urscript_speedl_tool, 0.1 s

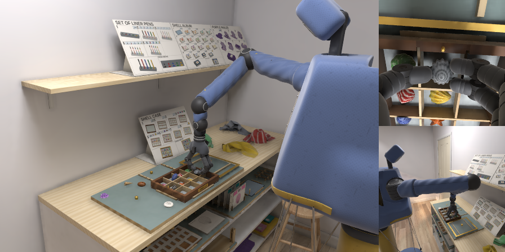R 67 719 1468, -1 100 0, 79 1 -62, 23, tips 0 -25 159, 15 20 159, -15 22 160. Base. Camera 772, 1 30 95, 100 -3 0

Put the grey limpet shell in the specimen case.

speedl(in_tool([0.000, 0.000, 0.000, 0.00, 0.00, 0.00]), a=5)
rq_move(240)
set_thumb([0.000, -0.005, 0.010])
set_index([0.000, 0.000, 0.000])
set_middle([0.000, 0.014, 0.009])
set_base([0.000, 0.000, 0.00])
